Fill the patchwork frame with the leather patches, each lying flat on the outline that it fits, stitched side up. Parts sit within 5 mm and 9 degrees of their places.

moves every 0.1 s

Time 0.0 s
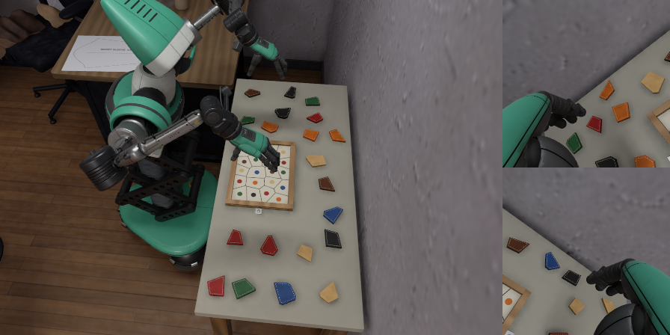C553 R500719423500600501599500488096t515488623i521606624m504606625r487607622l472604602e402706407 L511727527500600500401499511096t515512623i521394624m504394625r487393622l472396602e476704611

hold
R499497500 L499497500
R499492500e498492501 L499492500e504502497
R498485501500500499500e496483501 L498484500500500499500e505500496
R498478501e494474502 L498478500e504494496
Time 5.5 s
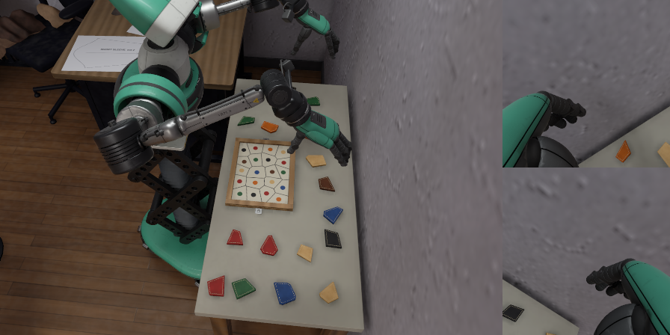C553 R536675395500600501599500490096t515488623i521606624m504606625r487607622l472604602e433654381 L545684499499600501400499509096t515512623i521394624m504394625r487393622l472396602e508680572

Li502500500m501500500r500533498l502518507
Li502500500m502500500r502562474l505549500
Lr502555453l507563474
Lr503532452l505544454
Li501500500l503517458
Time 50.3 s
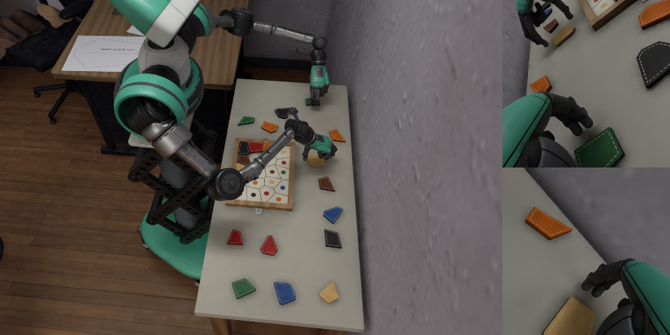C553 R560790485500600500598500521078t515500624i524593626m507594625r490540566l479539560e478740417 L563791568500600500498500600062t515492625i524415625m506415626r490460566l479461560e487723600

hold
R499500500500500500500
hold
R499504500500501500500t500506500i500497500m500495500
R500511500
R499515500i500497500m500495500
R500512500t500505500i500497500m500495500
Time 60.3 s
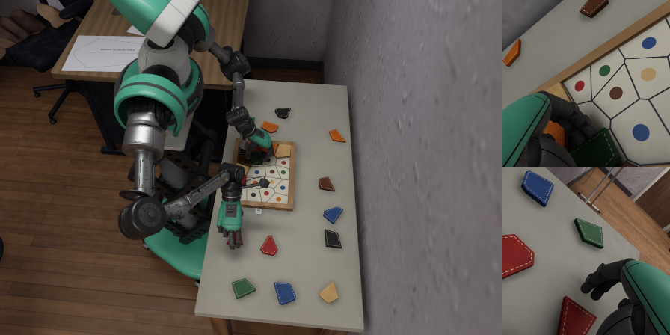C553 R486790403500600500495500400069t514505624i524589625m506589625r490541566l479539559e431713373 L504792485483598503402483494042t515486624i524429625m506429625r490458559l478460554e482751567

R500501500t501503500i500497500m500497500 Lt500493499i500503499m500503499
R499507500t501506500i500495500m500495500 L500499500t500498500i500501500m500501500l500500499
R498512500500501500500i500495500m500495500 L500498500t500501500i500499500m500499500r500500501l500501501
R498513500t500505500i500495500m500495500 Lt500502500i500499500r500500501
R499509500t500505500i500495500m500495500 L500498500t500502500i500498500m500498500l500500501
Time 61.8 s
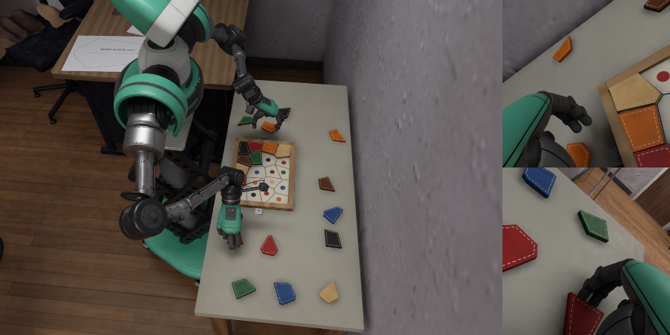C553 R485795403500600500494500400047t515515624i524577625m506578625r491541563l479539557e431716374 L513779516489599502401489494070t515496624i524411625m506411626r490458565l479460558e477738597

R500496500r500500497 L518500565500500497500r500501501e468454556
R500491501l500500498 L519500565500500496500l500501501e466448550
R504485507499496500500r499500497l500500498 L519498565500500496500
R509481516499491500500 L519494565500500497500
R516480529499483500500 L518491565500500497500l501500501
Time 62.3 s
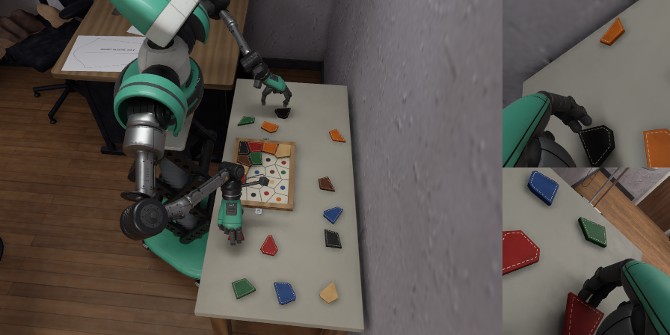C553 R487790406500600499500499400047t515515624i523577625m506577625r490540559l479540553e431716374 L522778548494600501400494494070t515496624i524411625m506411626r490460566l478461559e460712621

R521480539499477500500t500507500r500501499l500501499 L518490564499500497500
R527480548498473500500 L516491555499500497500
R530480553498472499500 L513493544500500497500
R531483556498471499500t500508499r500501499e534529522 L508495529500500497500
R531487556499470499500 L505497518
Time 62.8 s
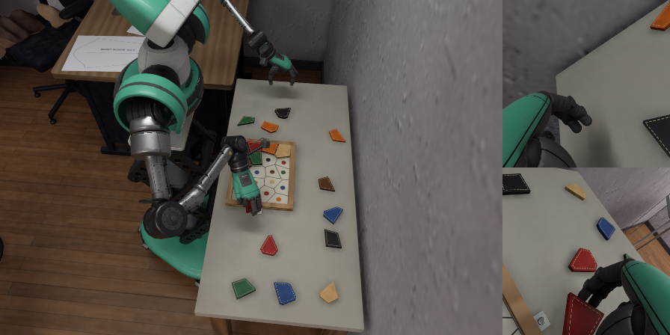C553 R500780430501600497543497410047t515515625i523577625m506577625r490541558l478541553e443731382 L529774573499600500400499494070t515496624i524411625m506411626r490459566l479461560e449690626

R530493556499470499500 L502498508
R530498556499470498500
R530503556499470498500e531512525
R531506556500470498500e530508524 L500500500
R531509556500470498500e527506523
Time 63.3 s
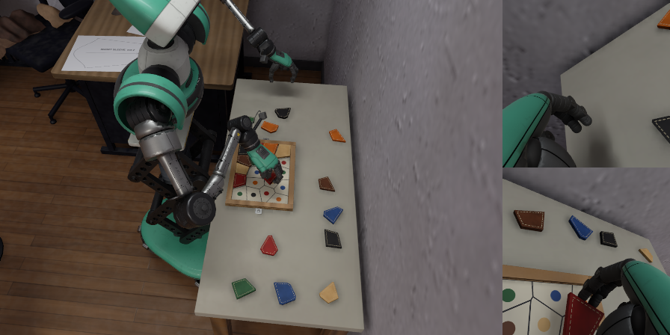C553 R515779458505600495582493443047t515515624i523577625m506577625r490542558l478541552e460738395 L530773575500600500400500494070t515496624i524411625m506411626r490459566l479461560e448689626

R529511555500470498500e523505522
R525512547500472498500e518501517
R520511537501475498500
R514510524501480499500
R508508514502486499500
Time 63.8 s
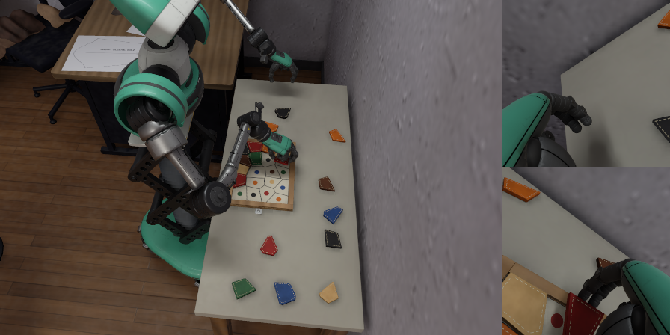C553 R527784479509600497598491485047t515515624i523577625m506577625r490542558l478541552e469739403 L530773576500600500400500494070t515496624i524411625m506411626r490459566l479461560e448689626

R503505506
R501502501501498500500
hold
hold
hold
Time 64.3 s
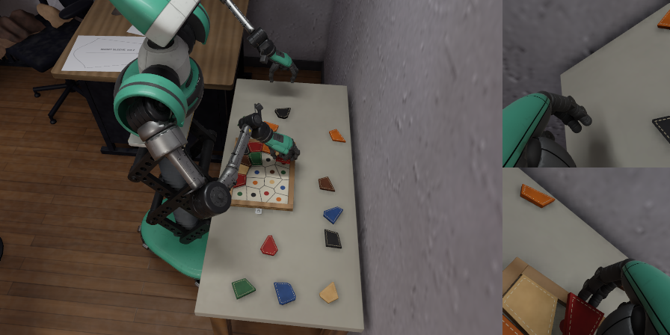C553 R528786481509600499599491491047t515515624i523577625m506577625r490542558l478541552e469739403 L530773575500600500400500494070t515496624i524411625m506411626r490459566l479461560e448689626

R499505500500502499500
R499509501
R499512501499502499500
R500511500
R500509500
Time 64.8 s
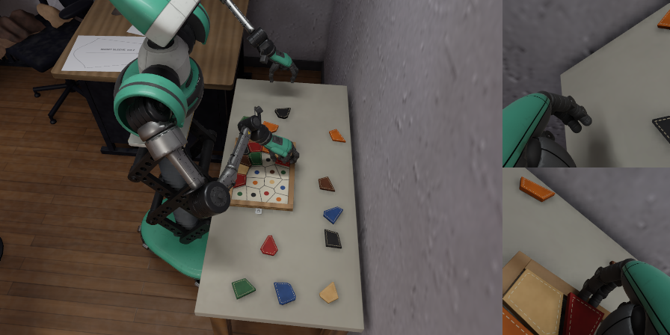C553 R528790481511599498599489489047t515515624i523577625m506577625r490542558l478541552e468741404 L530773575500600500400500494070t515496624i524411625m506411626r490459566l479461560e448689626

R500506500
R500502501
R501500502
hold
hold
